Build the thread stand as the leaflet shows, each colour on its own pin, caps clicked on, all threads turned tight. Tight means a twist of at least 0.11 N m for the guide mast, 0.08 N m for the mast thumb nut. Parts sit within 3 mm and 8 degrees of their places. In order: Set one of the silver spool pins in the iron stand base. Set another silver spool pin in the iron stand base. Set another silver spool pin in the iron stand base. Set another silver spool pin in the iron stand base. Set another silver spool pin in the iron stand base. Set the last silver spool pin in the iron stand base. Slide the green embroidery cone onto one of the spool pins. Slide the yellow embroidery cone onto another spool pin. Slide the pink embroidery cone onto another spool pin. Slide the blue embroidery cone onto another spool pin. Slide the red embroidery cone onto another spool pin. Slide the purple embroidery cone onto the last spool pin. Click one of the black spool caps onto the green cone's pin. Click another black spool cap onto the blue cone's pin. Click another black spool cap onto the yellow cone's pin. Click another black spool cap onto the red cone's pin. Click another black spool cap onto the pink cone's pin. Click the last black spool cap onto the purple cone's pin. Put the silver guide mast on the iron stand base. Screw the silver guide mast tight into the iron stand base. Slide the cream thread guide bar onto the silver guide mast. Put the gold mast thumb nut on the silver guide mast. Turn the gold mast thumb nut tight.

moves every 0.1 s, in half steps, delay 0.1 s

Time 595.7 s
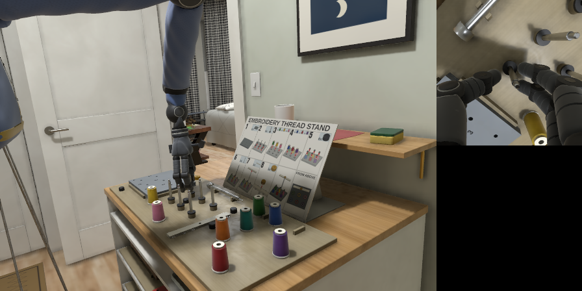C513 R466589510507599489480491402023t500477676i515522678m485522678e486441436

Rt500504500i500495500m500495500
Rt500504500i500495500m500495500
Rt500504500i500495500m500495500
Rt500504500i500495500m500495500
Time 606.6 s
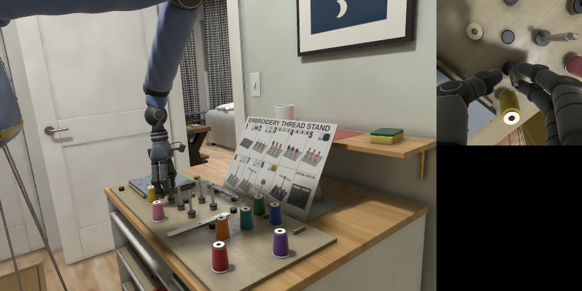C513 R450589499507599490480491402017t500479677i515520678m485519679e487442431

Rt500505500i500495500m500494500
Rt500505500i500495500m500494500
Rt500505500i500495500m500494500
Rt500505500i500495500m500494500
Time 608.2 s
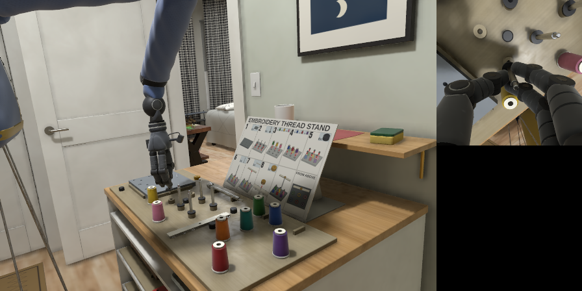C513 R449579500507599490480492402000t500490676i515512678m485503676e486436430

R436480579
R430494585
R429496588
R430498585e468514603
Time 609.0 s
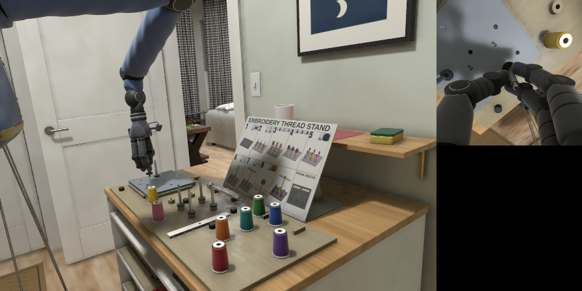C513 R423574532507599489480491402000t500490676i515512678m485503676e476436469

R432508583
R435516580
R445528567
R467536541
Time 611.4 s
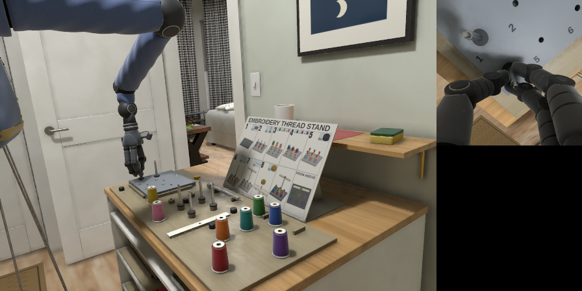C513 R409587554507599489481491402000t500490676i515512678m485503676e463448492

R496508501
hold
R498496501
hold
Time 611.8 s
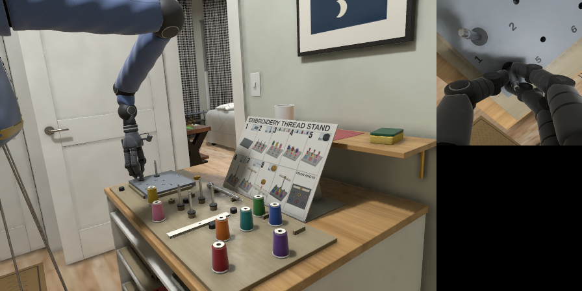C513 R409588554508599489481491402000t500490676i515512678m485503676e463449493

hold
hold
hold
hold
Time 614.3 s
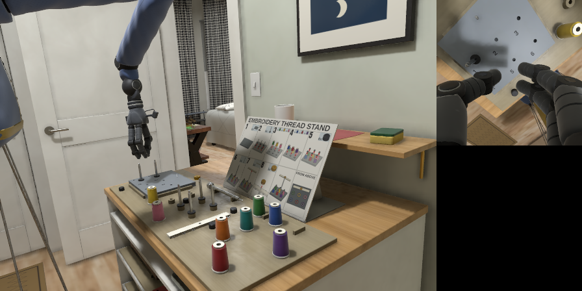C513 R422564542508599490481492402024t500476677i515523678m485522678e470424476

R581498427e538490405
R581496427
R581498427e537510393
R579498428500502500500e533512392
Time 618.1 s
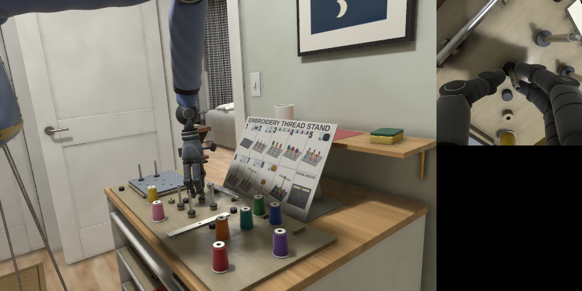C513 R477590495507599490481491402011t500484677i515517678m485518678e488443417

Rt500506500i500495500m500496500
Rt500505500i500495500m500496500
Rt500501499i500500499m500496500
Rt500500499i500500499m500496500
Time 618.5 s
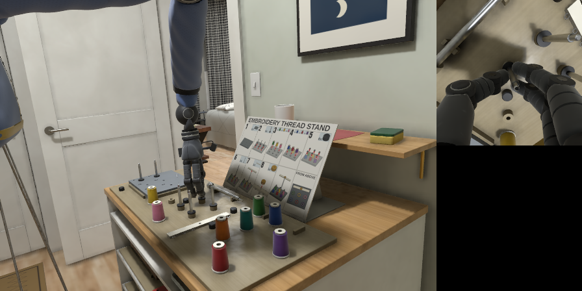C513 R477589495507599490481491402001t500489678i515513679m485513678e488443417

Rm500496500
Rm500496500
Rt500502499i500498499m500500499
Rt500506497i500495498m500498498
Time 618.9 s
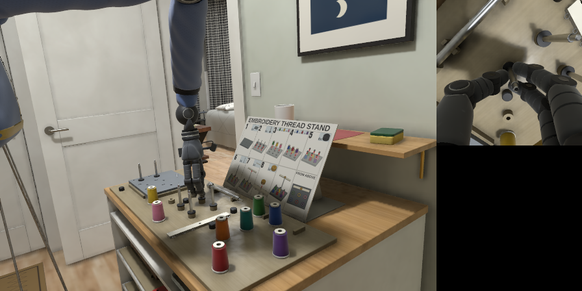C513 R477590495507599489481491402000t500488677i515514678m485509678e488443417

Rt500510495i500492497m500495497
Rt500510496i500492497
R496494501i500491497
R496486501
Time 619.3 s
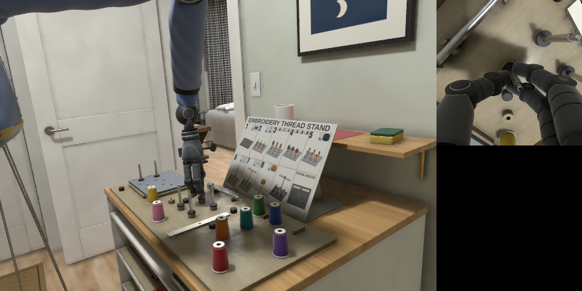C513 R477590495507599489481491402000t500492675i515514678m485506676e488443417

R498474501t500507497
R498464501
R491458506i500490496
R479454519e498474512
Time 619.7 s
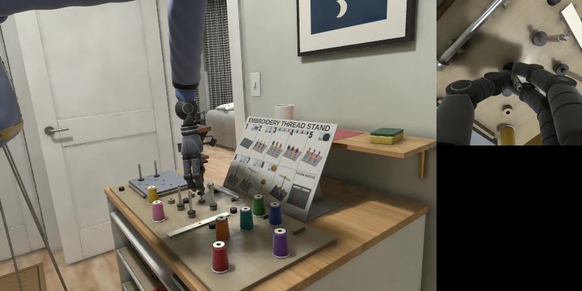C513 R477584495507599490481491402000t500492675i515514678m485506676e488440416

R466458539e497476536
R450470563e495488564
R433484576
R429492582
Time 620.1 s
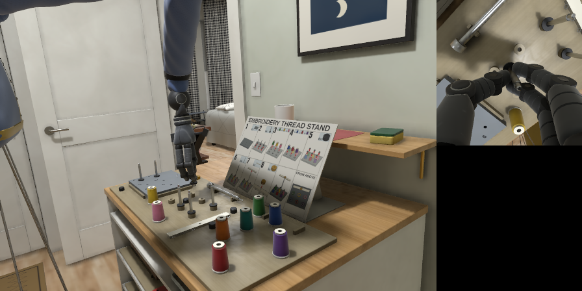C513 R469577504507599490481491402000t500492675i515514678m485506676e487435423

R428496580
R428498580
R428498580e480512592
R428498580e477510593
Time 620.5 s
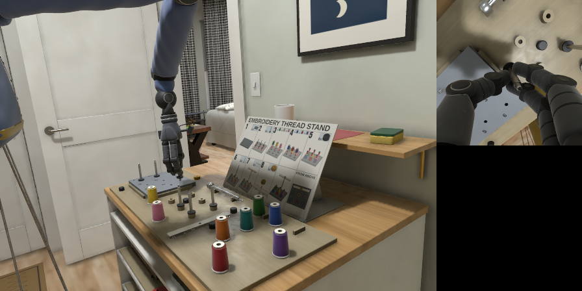C513 R454577521507599490481491402000t500492675i515514678m485506676e485438442

R428496580e475512589
R429496582e471514589
R431502581
R433508576
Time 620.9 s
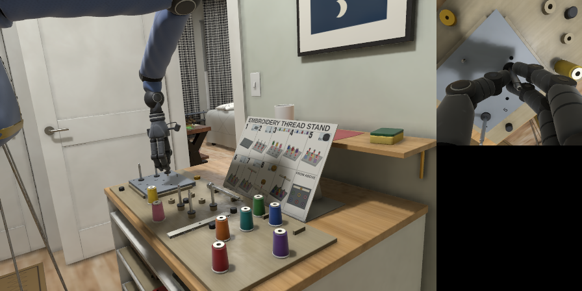C513 R440577538507599489481491402000t500492675i515514678m485506676e479439461

R443512563
R462526541
R480530521
hold
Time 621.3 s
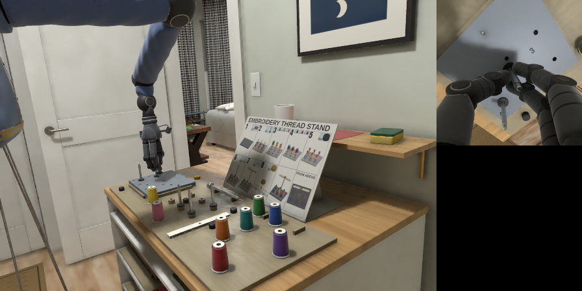C513 R430581549507599489481491402000t500492675i515514678m485506676e473444476

R496502501
hold
hold
R498498501
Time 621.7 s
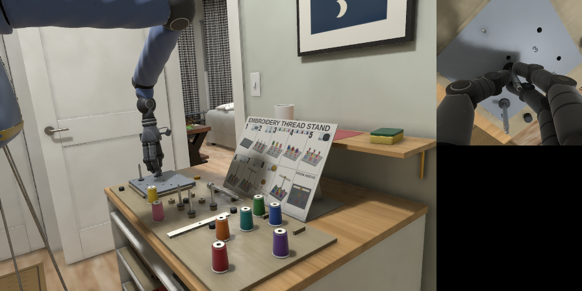C513 R430583549507599490481491402000t500492675i515514678m485506676e472446477

R504500500
R509500501497500499500
R511500500
R509500501
R508500499497500499500
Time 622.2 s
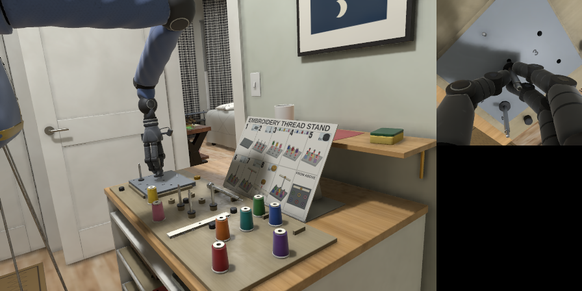C513 R432583549507599489481490402000t500492675i515514678m485506676e472446477

R508500499
R504504500
R500508500499500498500
R496510501
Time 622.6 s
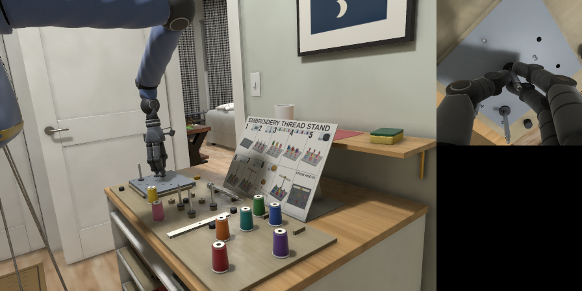C513 R434584549507599488481489402000t500492675i515514678m485506676e472446477

R496508501
R498510501
R498510501
R498510501
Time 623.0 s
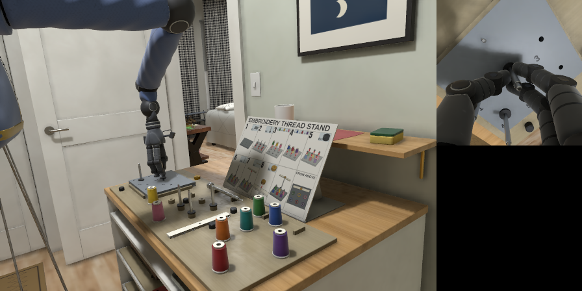C513 R434586549508599487481489403000t500492675i515514678m485506676e472448478

R498508501t500506498i500489496
R498508501
hold
R498496501
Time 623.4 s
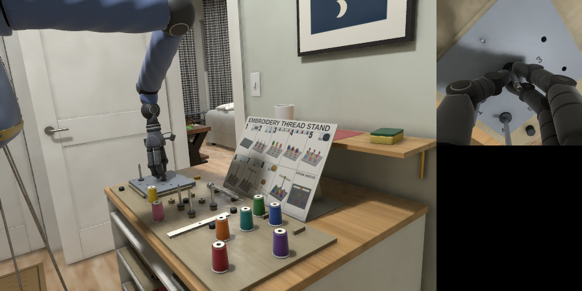C513 R434589549508599487481489403000t500492676i515514678m485506676e472450478

hold
R498498501
hold
hold
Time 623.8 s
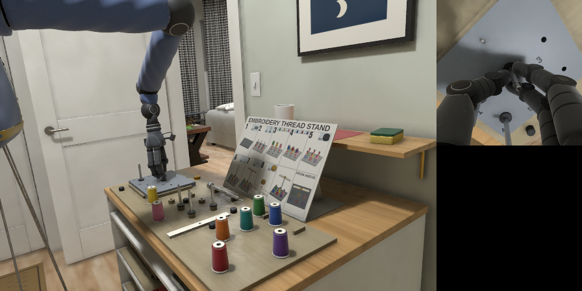C513 R434588549508599487481489403000t500492676i515513678m485506676e472450478

hold
Rt500504498i500493497
Rt500501500i500498500m500499500
Rt500499500i500501500m500501500
Rt500497500i500502500m500503500
Rt500496500i500503500m500504500
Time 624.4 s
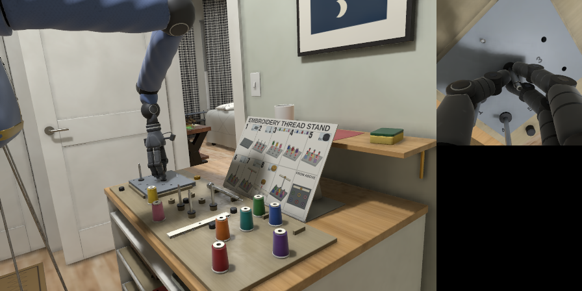C513 R434588549508599487481489403000t500491676i515514678m485506676e472450478

Rt500492500i500505500m500507501
Rt500487500i500511499m500512501
Ri500507500m500512502
Ri500503500
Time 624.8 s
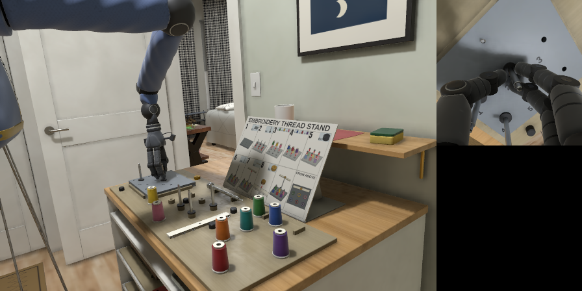C513 R434589549508599487481489403010t500483676i515520678m485513676e472450478

Rm500505501
R496490501
R496468501
R497442499m500501500
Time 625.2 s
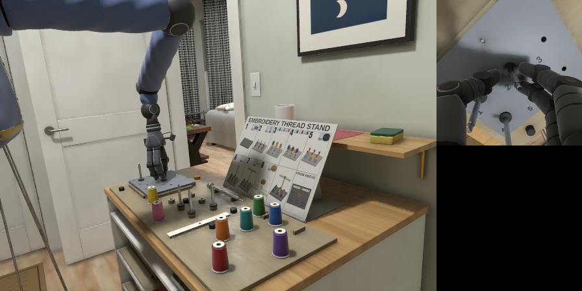C513 R434588549508599487481489403024t500476676i515523678m485521678e472449478

R499414496
R502400488e506420478
R513408467500500500500e506396467
R523432439e515412445
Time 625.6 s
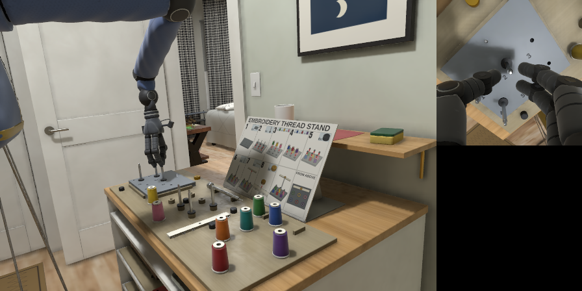C513 R434572548508599488481490402024t500476676i515523678m485522678e473438475

R532462412e531452415
R539488397499500503500e539486397
R544498393e540496388
R542500393501500502500e531494389
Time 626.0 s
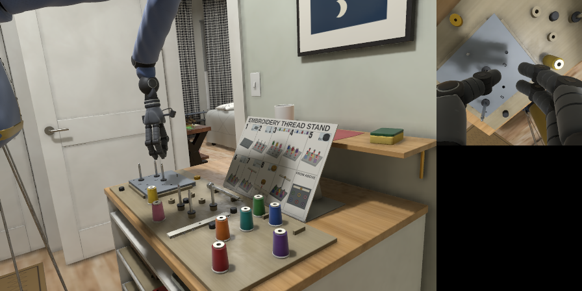C513 R441563532508599489481490402024t500476676i515523678m485522678e478425459

R540498394e525488389
R538498395
R538498395
R538504395
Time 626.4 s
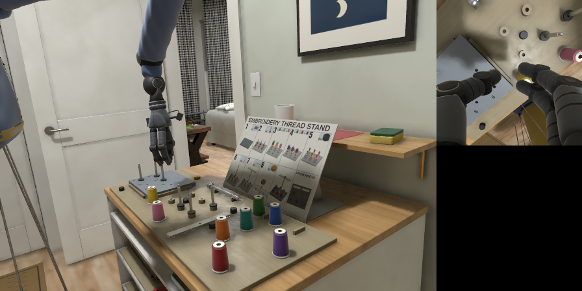C513 R450564509508599490481491402024t500476676i515523678m485522678e484423436

R538510399501500502500e513526375
R534518411
R524530437
R512536465
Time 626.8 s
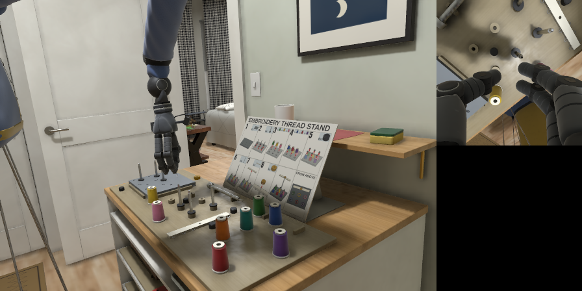C513 R458566488507599490481492402024t500476676i515523678m485522678e486426411

R503522490
hold
hold
hold
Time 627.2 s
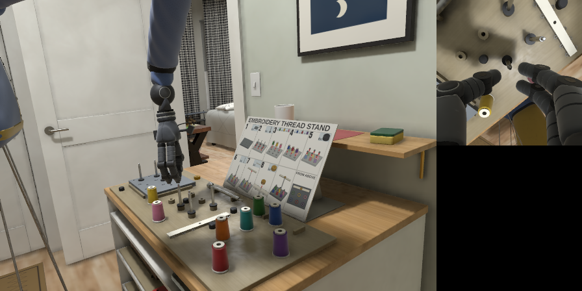C513 R460571484507599490481491402024t500476676i515523678m485522678e487430407

hold
R497500499
R498512501
R496528501
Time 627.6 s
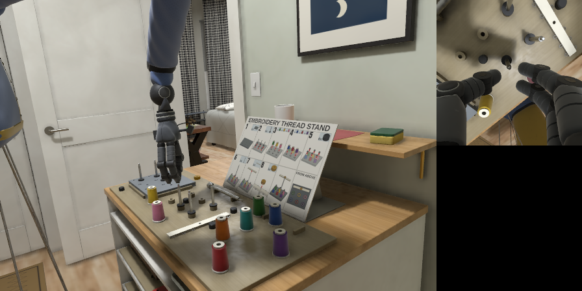C513 R460571483507599490481491402024t500476676i515523678m485522678e487430407

R496544501
R498554501
R497556499
R497550499e502536510
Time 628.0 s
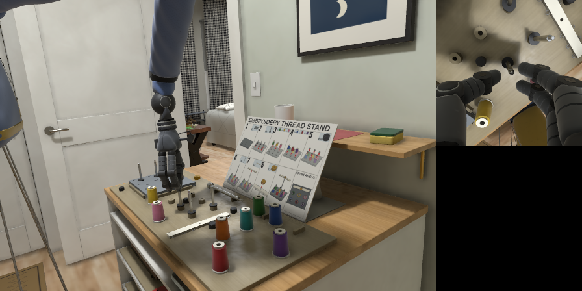C513 R460580484507599489481491402024t500476676i515523678m485522678e488436409

R496536501
R496524501
R497512499
hold
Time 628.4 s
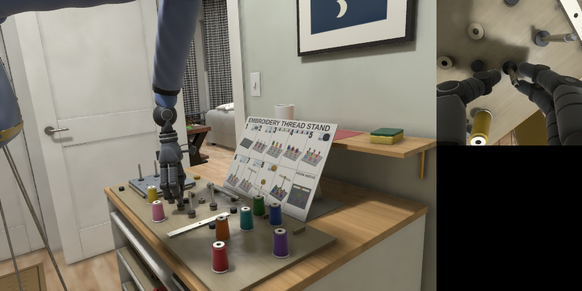C513 R460589484507599489481491402024t500476676i515523678m485522678e488442411

hold
hold
Rt500503500i500496500m500497500
Rt500504500i500495500m500496500
Ri500495500m500496500
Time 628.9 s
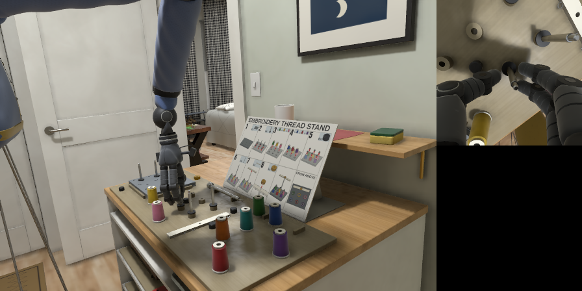C513 R460589483507599490481491402023t500476676i515522678m485522678e488443410

Rt500504500i500495500m500496500
Rt500504500i500495500m500496500
Ri500495500m500496500
Rt500504501i500495500m500496501
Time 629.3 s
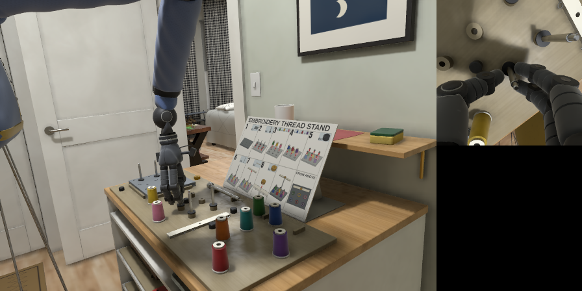C513 R460589483507599490481491402013t500481676i515516678m485517678e488443410

Rt500504501i500495500m500496501
Rt500504500i500495500m500495500
Rt500505500i500494500m500494500
R497496503t500501499i500499499m500498499
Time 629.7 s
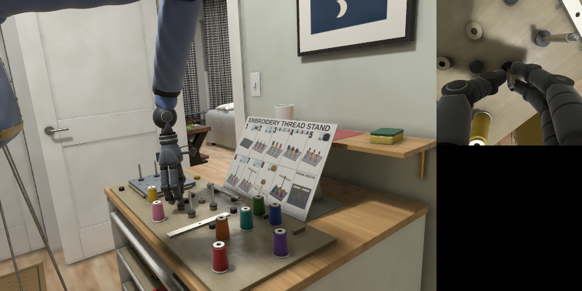C513 R460589483507599490481491402004t500486677i515511679m485513679e488443410

R497488503t500505498i500496498m500497498
R496480501t500508496i500493496m500495497
R498468501t500511495i500491496m500494497
R496460501t500509496
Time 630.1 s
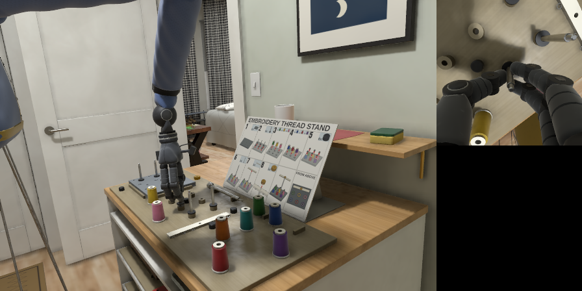C513 R460588484507599490481491402000t500488676i515511678m485508677e488441410

R486452514i500490496m500497499
R474448532
R456456556e496476566
R441470575497502499500
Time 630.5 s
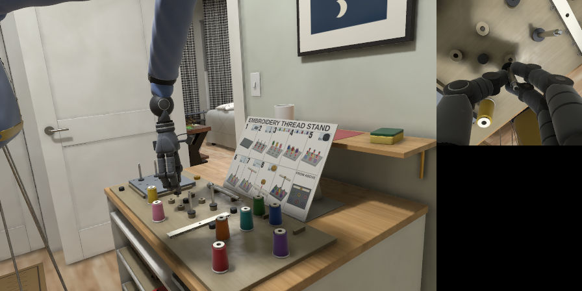C513 R458579486507599490481492402000t500489675i515511678m485504675e488436412

R432482585
R432490585
R432496583e486510600
R432498583e483510599
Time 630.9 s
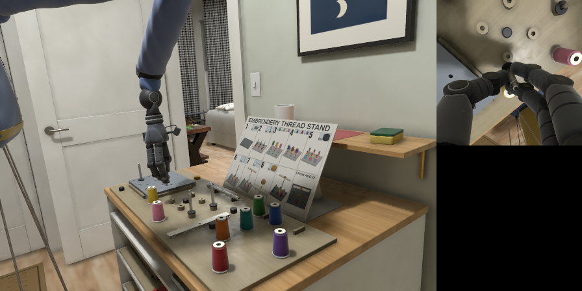C513 R445575503507599489480491402000t500489675i515511678m485504675e486435432

R430498585e479514599
R431498587e474516598
R430502585e470516598
R432502585502500499500
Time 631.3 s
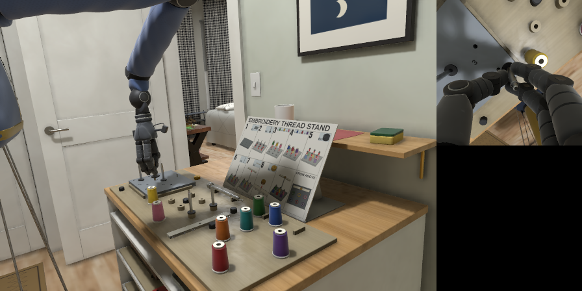C513 R431575520507599489480491402000t500489675i515511678m485504675e481437455

R435514581
R442524572
R461532548
R478536526t500507497i500489495
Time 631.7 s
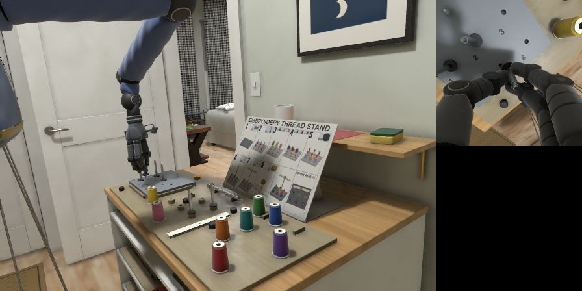C513 R418578537507599489480491402000t500489675i515511678m485504675e474442474

R492524507
R496508501
hold
hold
